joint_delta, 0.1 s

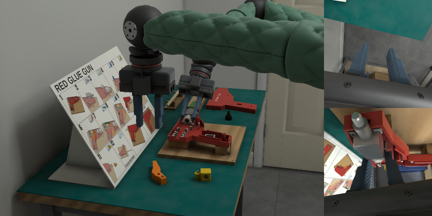R joints 105 42 -105 117 -81 35 -13, 711 31 73, 19 69 -70, -98 14 -14, 24. L joints 135 57 -126 98 -67 90 117, 757 429 212, 0 0 -100, -99 13 0, 32. Torso joints 446. Base. Camera 574 1326 594, 16 -92 -36, -99 -16 -3

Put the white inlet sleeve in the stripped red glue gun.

R499500500500500500499510 B500500500
